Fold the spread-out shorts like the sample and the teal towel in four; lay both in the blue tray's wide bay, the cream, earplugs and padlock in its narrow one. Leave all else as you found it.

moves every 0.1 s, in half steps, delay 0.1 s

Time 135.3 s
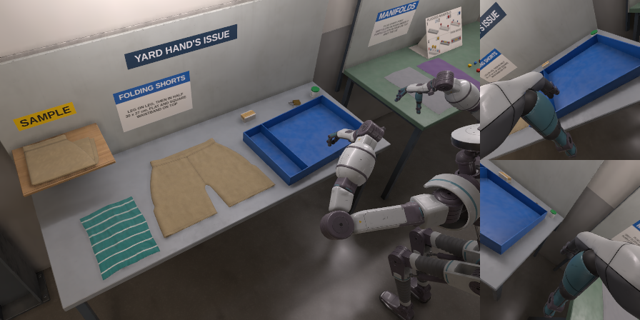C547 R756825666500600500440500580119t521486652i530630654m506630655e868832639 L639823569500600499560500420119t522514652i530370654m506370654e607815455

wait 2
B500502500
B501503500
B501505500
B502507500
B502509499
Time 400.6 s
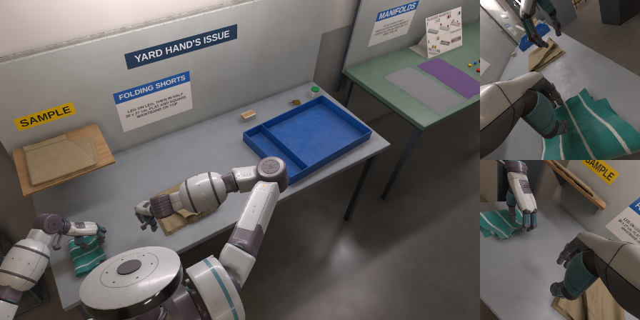C547 R408845477499600500428499570049t521523653i530593655m506593655e539765479 L343867464497600498414496449038t522469652i530411654m506410654e296829348

L490496495495500507500t500504500
L489498494495500510500
L489498494495500510500
L490500493495500507500
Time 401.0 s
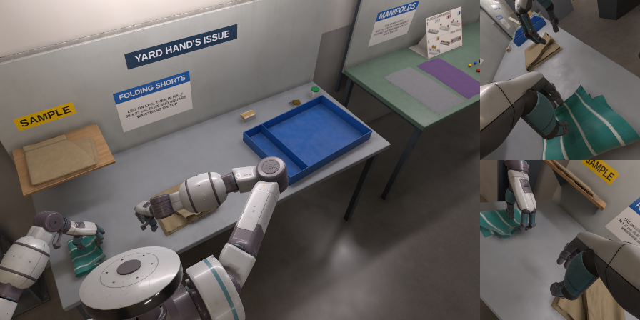C547 R408845477499600500428499570049t521523653i530593655m506593655e539765479 L341867462491599495415489449044t521474653i530409654m506410655e296826349

L490498493495500507500
L489498494495500507500
L490498495497500506500
L493500495497500506500
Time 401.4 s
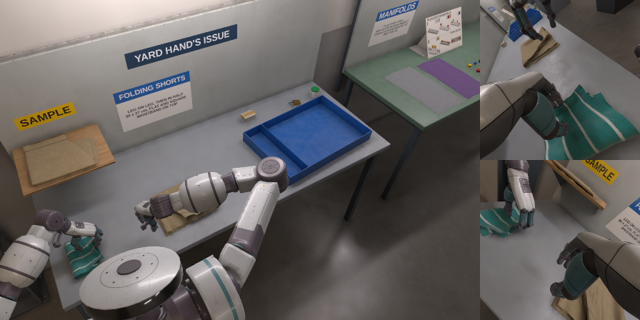C547 R408845477499600500428499570049t521523653i530593655m506593655e539765479 L338867461485599492415483450044t521475653i530409654m506410655e295825349

hold
L499500499
hold
hold
hold
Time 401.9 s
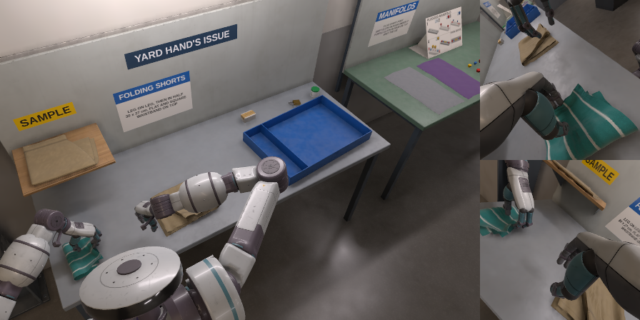C547 R408845477499600500428499570049t521523653i530593655m506593655e539765479 L337867460483598490416480450044t521475653i530409654m506410655e295824350

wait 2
L501490501500500497500m500499500
L501478501503500494500
L501470501505500493500
L500470500505500493500t500501500i500499500m500499500
L500472500505500490500
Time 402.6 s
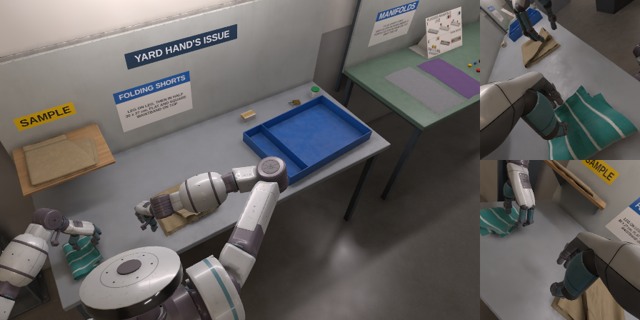C547 R408845477499600500428499570049t521523653i530593655m506593655e539765479 L338863460486599492415484450045t521475653i530409654m506409655e294823349

L497476500506500489500t500502500i500498500m500498500
L490484493508500485500t500502500i500498500
L481488482511500479500e489506453
L467492468515498475500t500503500i500497500m500497500
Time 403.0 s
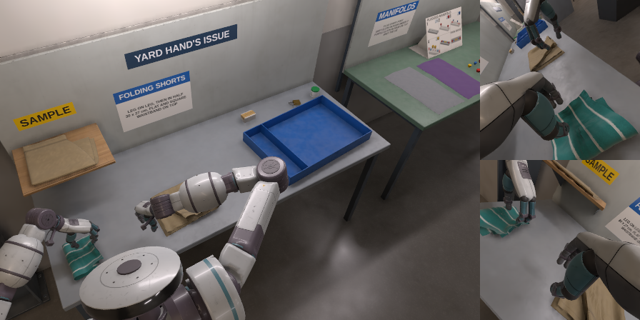C547 R408845477499600500428499570049t521523653i530593655m506593655e539765479 L338858460493600496414492449048t521476653i530407655m506407655e293824346

L455492457517498474500t500502500i500499500m500499500
L448496447515500472500t500504500i500496500m500496500
L447496445515500472500t500502500i500499500m500499500
L450498451517500471500t500505500i500496500m500496500
